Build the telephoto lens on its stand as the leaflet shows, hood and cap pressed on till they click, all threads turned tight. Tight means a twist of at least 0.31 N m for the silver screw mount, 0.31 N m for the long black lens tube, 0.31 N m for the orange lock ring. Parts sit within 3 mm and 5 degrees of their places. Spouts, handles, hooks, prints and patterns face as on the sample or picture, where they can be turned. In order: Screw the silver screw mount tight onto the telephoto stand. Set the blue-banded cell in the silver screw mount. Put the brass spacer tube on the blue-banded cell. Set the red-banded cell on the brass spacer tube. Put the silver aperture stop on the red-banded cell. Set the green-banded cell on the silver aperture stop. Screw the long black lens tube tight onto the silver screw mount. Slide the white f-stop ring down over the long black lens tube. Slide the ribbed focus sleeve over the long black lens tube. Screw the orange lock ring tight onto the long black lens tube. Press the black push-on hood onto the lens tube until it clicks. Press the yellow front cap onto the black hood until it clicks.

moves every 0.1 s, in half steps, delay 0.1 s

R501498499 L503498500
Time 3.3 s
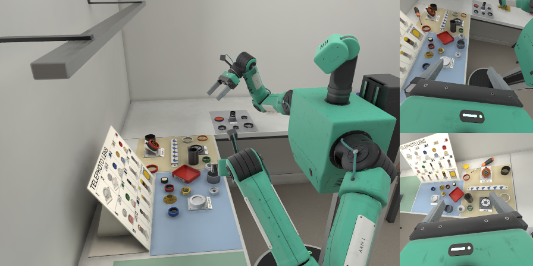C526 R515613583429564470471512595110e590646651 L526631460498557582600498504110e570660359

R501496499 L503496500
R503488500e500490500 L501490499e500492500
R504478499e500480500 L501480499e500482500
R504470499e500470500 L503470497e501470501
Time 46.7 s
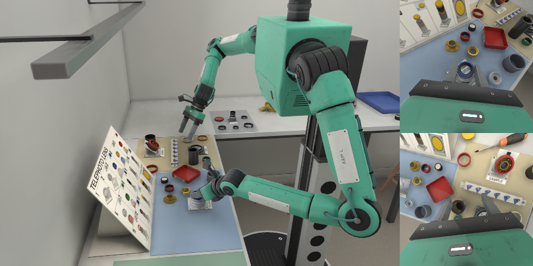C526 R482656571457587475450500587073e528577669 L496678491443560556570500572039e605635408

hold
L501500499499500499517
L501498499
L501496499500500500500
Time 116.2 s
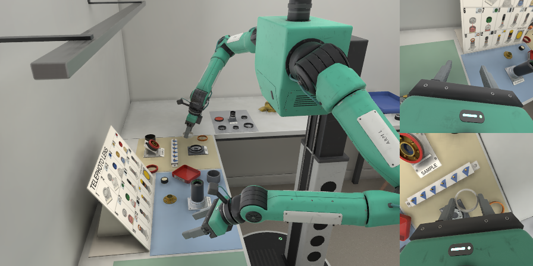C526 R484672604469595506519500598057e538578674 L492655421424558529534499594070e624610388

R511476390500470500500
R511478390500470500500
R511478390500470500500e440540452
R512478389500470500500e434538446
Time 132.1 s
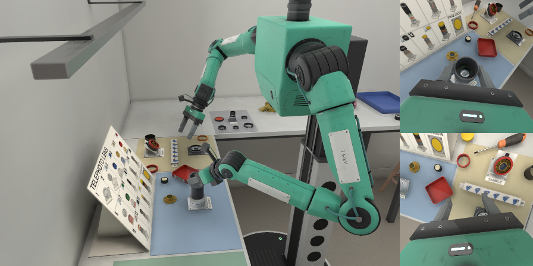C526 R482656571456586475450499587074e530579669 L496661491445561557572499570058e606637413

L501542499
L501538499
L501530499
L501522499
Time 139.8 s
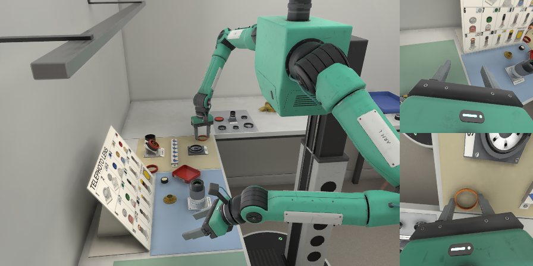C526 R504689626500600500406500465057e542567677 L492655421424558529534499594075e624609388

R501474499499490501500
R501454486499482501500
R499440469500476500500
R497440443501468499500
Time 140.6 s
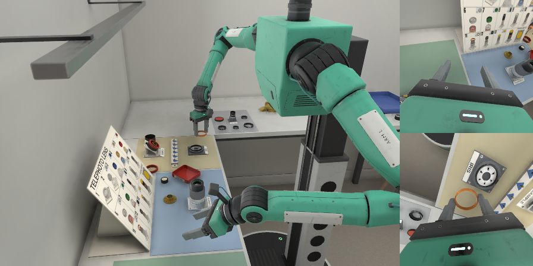C526 R501672604499600500427500432057e534567674 L492655421424558528534499594075e624609388

R492478396500462500500
R493480398500460500500
R495480396499460499500
R493480395497462500500
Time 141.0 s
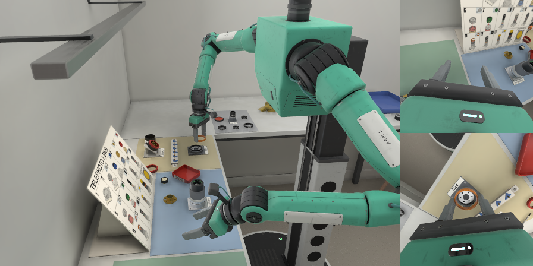C526 R500668582500600500449500414057e516572663 L492655421424558529534499594075e624609388

R492480396499462501500e416514425
R493480398500462500500
R493480398500462500500
R493480398500462500500
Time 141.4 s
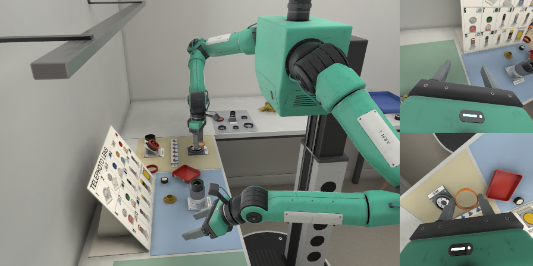C526 R498665563500600500472500404057e502574650 L492655421424558528534499594075e624609388

R493480398499462501500
R493480398499462501500
R492480399500462500500
R492480399500462500500e450490394
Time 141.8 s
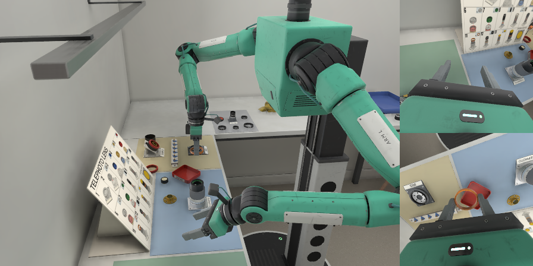C526 R496661541499600500500500400057e489577630 L492655421424558529534499594075e624609388

R493480398499462501500
R493480398499462501500
R493480398500462500500
R492480399500462500500
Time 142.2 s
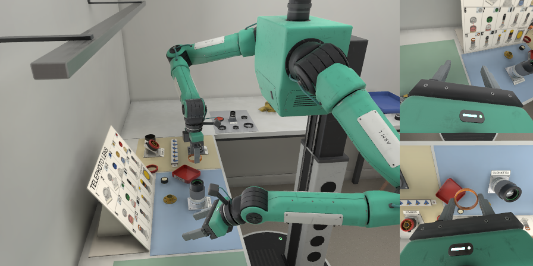C526 R494657518500600500528500404057e479575608 L492655421424558529534499594075e624609388

R492484399497462500500
R494492405497464500500
R495498415499466501500
R496508439499474501500
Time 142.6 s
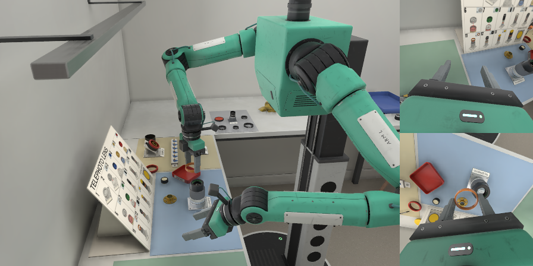C526 R492655495500600500555500417057e476574582 L492655421424558529534499594075e624609388

R499516466500484500500
R501514489500492500500
hold
hold
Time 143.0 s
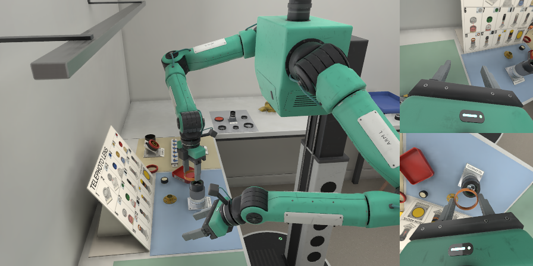C526 R491657490500600500562500421057e476575577 L492655421424558529534499594075e624609388

hold
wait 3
R501498504
hold
hold
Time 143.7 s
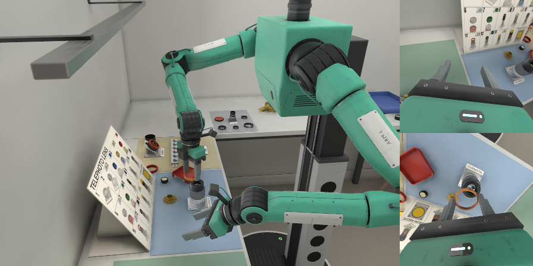C526 R491657490500600500562500421057e476575577 L492655421424558529534499594075e624609388

hold
R508500500
R517502498
R524510494
R526516493
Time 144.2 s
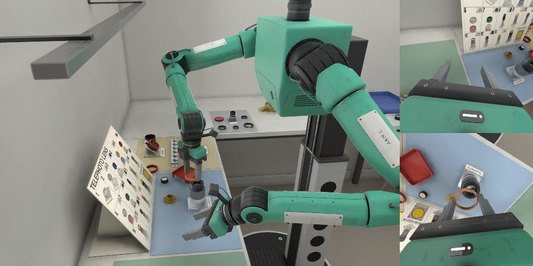C526 R492658490500600500562500421057e476575577 L492655421424558529534499594075e624609388

R519518497
R508514500
R503510503
R501506501500498500500
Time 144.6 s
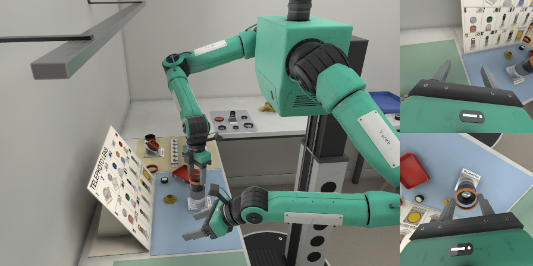C526 R496662489500600500562500421057e477578575 L492655421424558529534499594075e624609388

R501506501500484500500
R501506501500470500500
R501504501499464501500
R503504503499462501500
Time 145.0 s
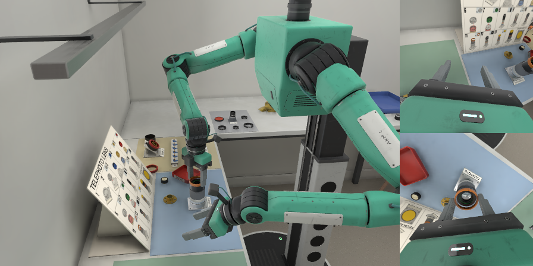C526 R496663489500600500572500431057e477578574 L492655421424558529534499594075e624609388

R503506503500462500500
R503506503500464500500
R501502501500478500500
hold
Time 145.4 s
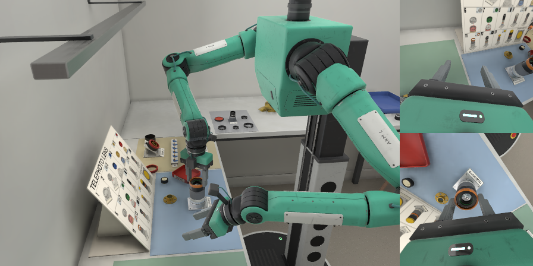C526 R496665489500600500587500450057e477577573 L492655421424558529534499594075e624609388

R501498501
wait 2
R503504503
R503510503
R501512501
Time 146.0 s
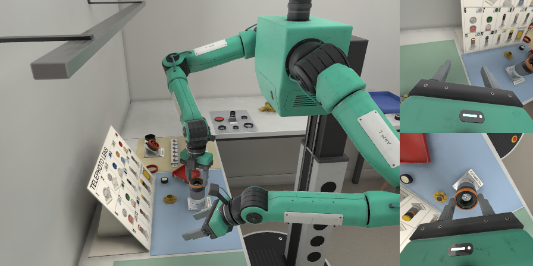C526 R496665489500600500588500453057e477577573 L492655421424558529534499594075e624609388

R501510501
R501506501
R503506503
R503506503
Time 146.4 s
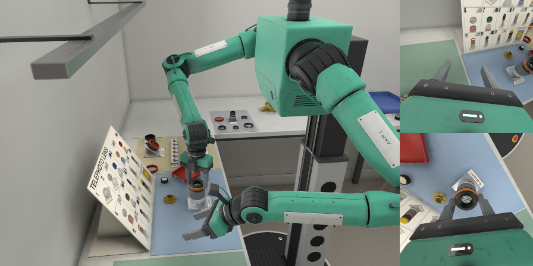C526 R496668489500600500588500453057e478578573 L492655421424558529534499594075e624609388

R501506501
hold
hold
R501502501500526500500
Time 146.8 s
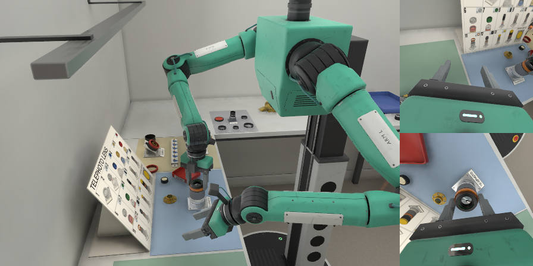C526 R496669489500600500588501453057e478579572 L492655421424558529534499594075e624609388

R501500501500554500500
R501500501500580500500
R501500501500596500500
R501500501499604501500
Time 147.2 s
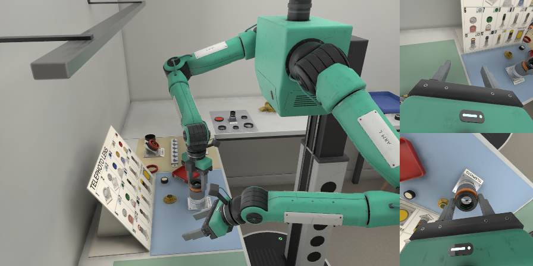C526 R496669489500600501567501426057e478581573 L492655421424558529534499594075e624609388

R501500501500606500500
R500500503499608499500
R500500503499606501500
R501498501500606500500
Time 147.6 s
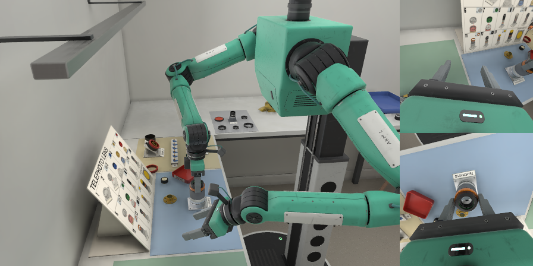C526 R496669489500600500497500400057e481588576 L492655421424558529534499594075e624609388

R501498501500606500500
R501498501499606501500e521546511
R501498501499606501500
R501498501500606500500
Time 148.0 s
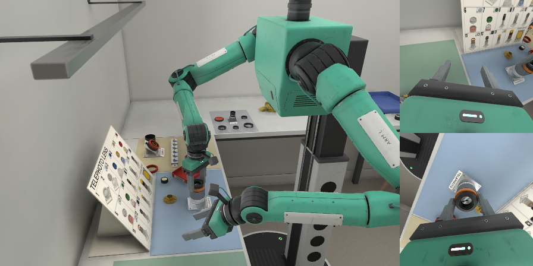C526 R496669489500600500428500430057e484596579 L492655421424558529534499594075e624609388

R501500501500606500500
R501498501499606501500
R501498501500606500500
R501498501500606500500
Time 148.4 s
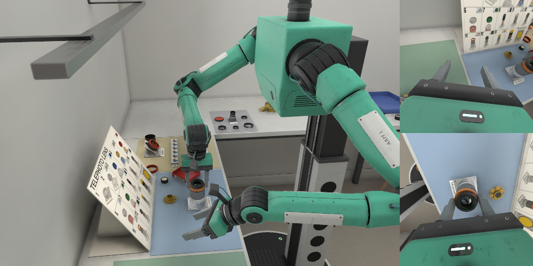C526 R496669489499600500400499501057e489605581 L492655421424558529534499594075e624609388

R501498501500606500500
R501498501500604500500
R501498501501604501500
R501498501500606500500e541548495
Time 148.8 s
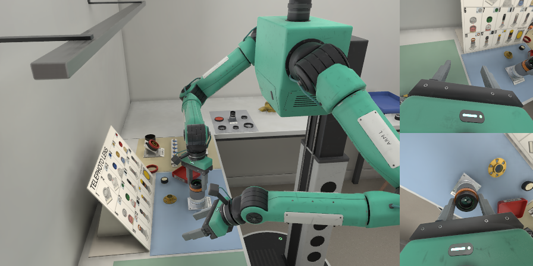C526 R496669489500600500429500570057e495614582 L492655421424558529534499594075e624609388

R501498501500606500500
R501498501500606500500e530530494
R501500501500606500500e513512496
R501500501500606500500e503504497
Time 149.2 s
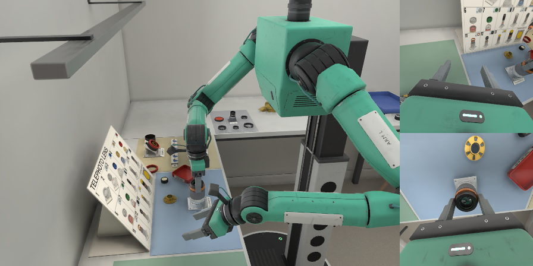C526 R496669489499600500499500600057e503622581 L492655421424558529534499594075e624609388

R501500501500606500500e501502499
R501500501500604500500e509508498
R501500501500604500500
R501500501500606500500
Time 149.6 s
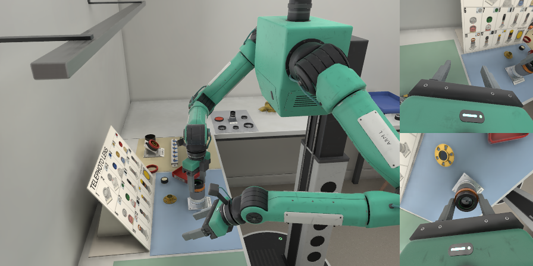C526 R496669489500600501575500566057e506625580 L492655421424558529534499594075e624609388

R501498501500604500500
R501498501500590500500
R501498501499570499510e553536481
R501498501499540499509
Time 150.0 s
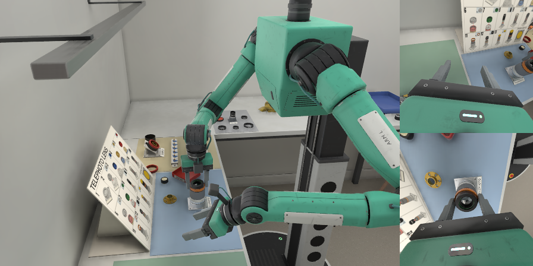C526 R496669489500600501600500508057e513631578 L492655421424558529534499594075e624609388

Re520514490
hold
hold
hold
